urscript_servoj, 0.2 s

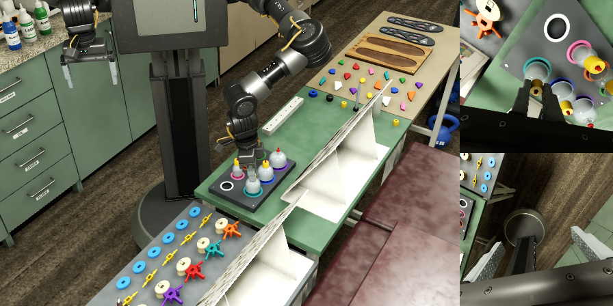R joints 130 37 -106 140 -71 27 -167, 364 -230 382, 0 0 -100, 0 -100 0, 110. L joints 87 20 -118 98 -69 -10 65, 491 203 87, 3 14 -99, -97 23 0, 20. Torso joints 809. Base. Camera 1623 23 1125, -77 8 -64, 12 99 -2
servoj([2.2660, 0.6517, -1.8460, 2.4510, -1.2423, 0.4688, -2.9116]) # right
rq_move(0) # right
servoj([1.5244, 0.3424, -2.0630, 1.7188, -1.2054, -0.1734, 1.1418]) # left
rq_move(209) # left
set_torso([0.809])
set_base([0.000, 0.000, 0.0000])

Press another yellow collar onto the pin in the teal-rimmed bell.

servoj([2.2653, 0.6515, -1.8464, 2.4499, -1.2426, 0.4685, -2.9127]) # right
servoj([1.5166, 0.3408, -2.0654, 1.7103, -1.1999, -0.1790, 1.1359]) # left
rq_move(232) # left
set_base([0.000, 0.000, 0.0002])
